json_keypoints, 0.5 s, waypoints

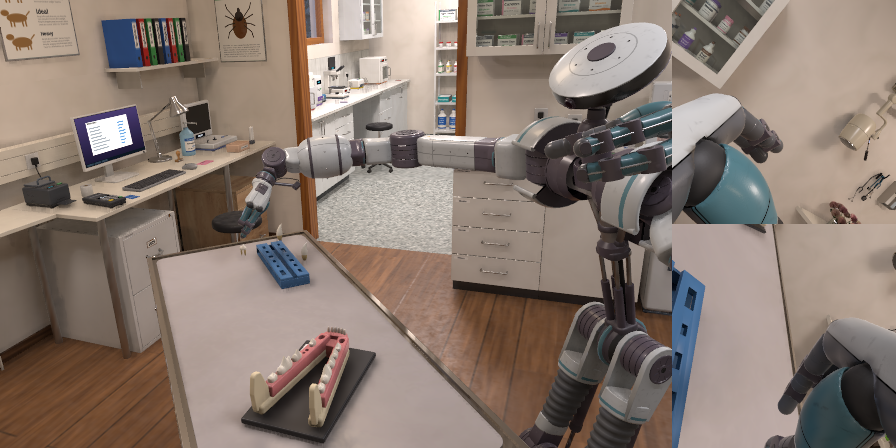R 823 -631 125, 48 -3 -88, 33 93 15, 12, tips 21 35 153, 23 81 155, 9 54 92. L 548 583 599, 91 -35 -22, -38 -91 -17, 119, tips 21 14 152, 30 -130 154, 6 -130 154. Base. Camera 939 1098 740, -22 -92 -33, -97 25 -5
{"right": {"points": [766.0, -627.5, 230.8, 818.0, -646.0, 123.0, 828.5, -616.2, 127.8], "thumb": [21.2, 35.3, 152.8], "index": [23.1, 81.2, 154.7], "middle": [8.9, 54.3, 92.4]}, "left": {"points": [438.7, 624.5, 624.8, 521.5, 520.1, 586.6, 575.0, 646.0, 610.9], "thumb": [21.4, 13.5, 151.9], "index": [29.9, -129.6, 153.6], "middle": [5.8, -130.1, 154.5]}, "base": [0.0, 0.0, 0.000]}

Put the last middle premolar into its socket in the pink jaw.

{"right": {"points": [773.5, -713.2, 200.1, 821.7, -740.7, 92.5, 836.6, -713.0, 96.8], "thumb": [21.4, 35.9, 152.8], "index": [22.5, 80.7, 154.7], "middle": [8.9, 54.3, 92.1]}, "left": {"points": [438.7, 624.6, 624.7, 521.5, 520.1, 586.4, 575.0, 646.1, 610.7]}, "base": [0.0, -0.2, 0.000]}
